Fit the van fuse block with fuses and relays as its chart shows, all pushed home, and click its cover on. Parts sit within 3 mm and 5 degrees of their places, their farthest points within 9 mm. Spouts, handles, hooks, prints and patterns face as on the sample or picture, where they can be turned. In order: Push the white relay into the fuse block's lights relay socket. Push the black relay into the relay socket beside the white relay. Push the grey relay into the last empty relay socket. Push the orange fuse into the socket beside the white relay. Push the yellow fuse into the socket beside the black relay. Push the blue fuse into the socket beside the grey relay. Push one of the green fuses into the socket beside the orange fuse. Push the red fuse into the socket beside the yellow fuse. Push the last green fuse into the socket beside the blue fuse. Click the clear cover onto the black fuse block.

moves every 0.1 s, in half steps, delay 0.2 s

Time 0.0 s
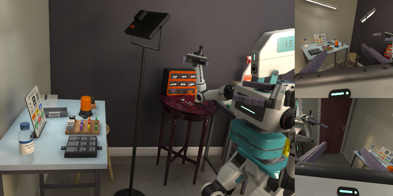C519 R574564617476507403403492524128e614631684 L600565499417507556553475581128e649634446

hold
R500496500 L500496500
R500488500e500488500 L500488500e500488500
R500476500e500474500 L500476500e502476501
R500464500e500464500 L500464500e500464500
R500454500e499454502 L500454500e499454497
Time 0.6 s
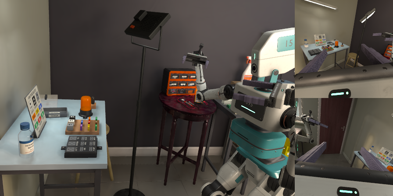C519 R574561617476507403403492524128e614628684 L600562499417507556553475581128e649631446

R500448500e497448503 L500448500e497446497
R500454500e499454502 L500454500e499454497
R500460500e500460500 L500460500e500460500
R500460500e500462500 L500460500e500462500
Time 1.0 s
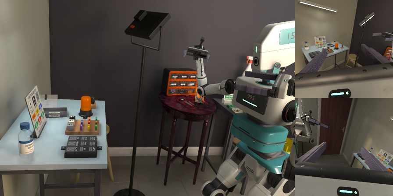C519 R574551617476507403403492524128e614618685 L600552500417507556553475581128e648620446

R500462500e501462498 L500462500e500462500
R500462500e500462500 L500462500e500462500
R500464500e500464500 L500464500e500464500
R500464500e500466500 L500464500e500466500
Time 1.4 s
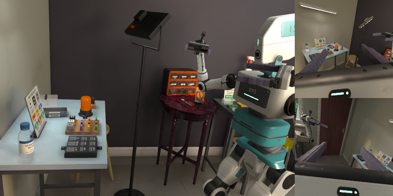C519 R574542617476507403403492524128e614609685 L600543500417507556553475581128e648611446

R500464500e500464500 L500464500e500464500
R500466500e501466498 L500464500e501466503
R500460500e501460498 L500460500e502460501
R500456500e500458500 L500458500e500458500
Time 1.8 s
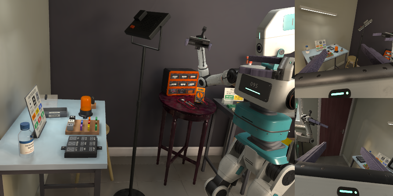C519 R574534617476507403403492524128e614601685 L600535500417507556553475581128e648603446

R500460500e500460500 L500460500e500460500
R500464500e501464498 L500464500e499464502
R500470500e503468497 L500470500e502470505
R500480500e503480497 L500480500e504482506
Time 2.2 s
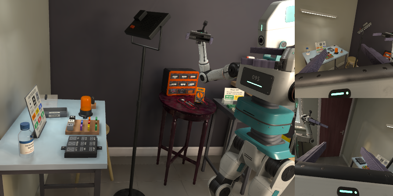C519 R574526617476507403403492524128e614592685 L600526500417507556553475581128e648595446

hold
hold
hold
hold
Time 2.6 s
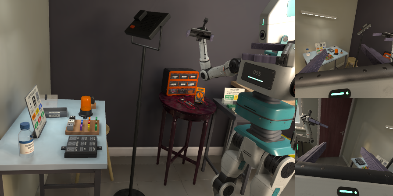C519 R574523617476507403403492524128e615590684 L600524500417507556553475581128e649593447

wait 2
L498502499498500499500
L490510498491500496500
L481522494483502493500e516486483
L471534487476504490500e528484475
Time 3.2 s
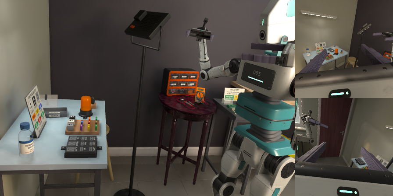C519 R574523617476507403403492524128e614590684 L599525499418510556553477582128e649592446

L463548480471504487500e534478473
L456562470466504483500e540472469
L455576459463506480500e547466466
L456588441460506476500e555462463
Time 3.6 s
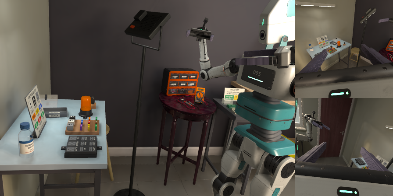C519 R574523617476507403403492524128e614590684 L591535495421530554554490584128e656587440

L462600422461506474500e560462467
L472610403464506471500e567460470
L487618385467506470500e573456473
L507620370470504469500e578456477
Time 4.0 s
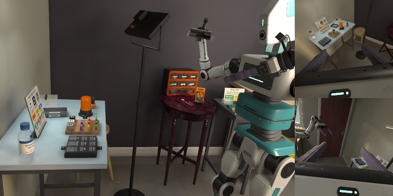C519 R574523617476507403403492524128e615590684 L583557479433559546558503582128e669579433

L526618361473502471500e579460484
L547614357480500472500e578462490
L564606358483498473500e570466495
L575592367486496477500e565470500
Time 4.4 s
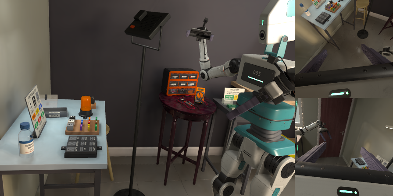C519 R574523617476507403403492524128e614590684 L588583449449579534561505579128e686570429

L582580381489496480500e562470503
L583566401492496483500e552476505
L575550419495496487500e541482505
L560538443496496489500
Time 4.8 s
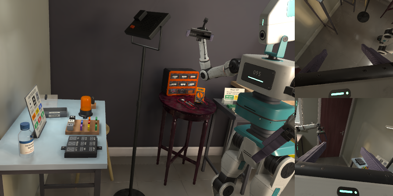C519 R574523617476507403403492524128e614590684 L605601423461588527559502581128e699563430

L540522463496496494500
L520512485
L506502496499500497500
hold
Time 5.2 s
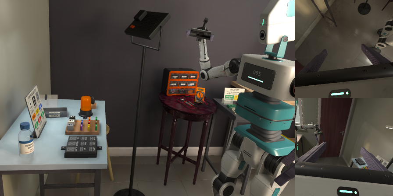C519 R574523617476507403403492524128e614590684 L615607414465590524557500582128e704561431

hold
hold
B502500497
B509500490
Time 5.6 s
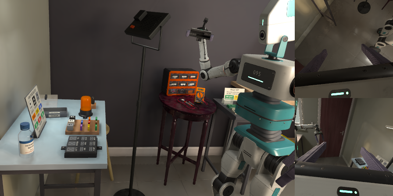C519 R574523617476507403403492524128e614590684 L615607414466591524557500582128e703561430

B518500478
L494502499 B528499466
R496502500 B536498456
B544498447
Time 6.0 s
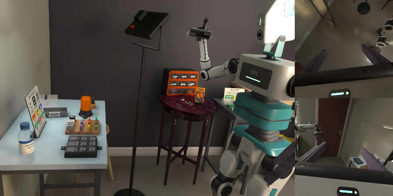C519 R571523621470507405405492530128e615590685 L599606416467591526562500578128e688561426

R499500502 L497500501 B550498439
B556497432
B560496427
B562495424
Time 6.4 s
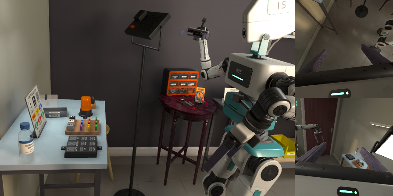C519 R563523632453507412412492546128e617590688 L552607426472591532576500566128e642562420

B563495422
R501500503 L499500502 B563495423
L499500502 B561496425
B557496429
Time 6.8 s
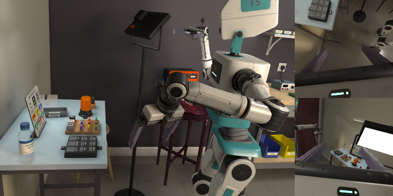C519 R554523650434507425425492566128e620590691 L495607452481591538589500546128e582562425

B553497435
B547497442
R501500498 L503498499 B540498451
B532499461
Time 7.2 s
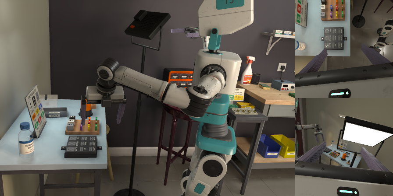C519 R550523667420507440440492579128e624590693 L453607484489591540596500527128e532562440

L503498497 B524499471
B514500482
R500500500 L502498496
hold
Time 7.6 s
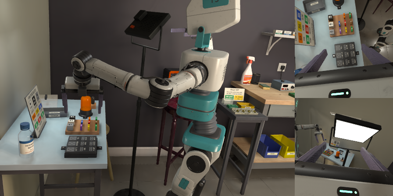C519 R550523674415507448447492585128e625590694 L436607502493591541598500518128e511562451

R502498496
hold
L499502502
hold
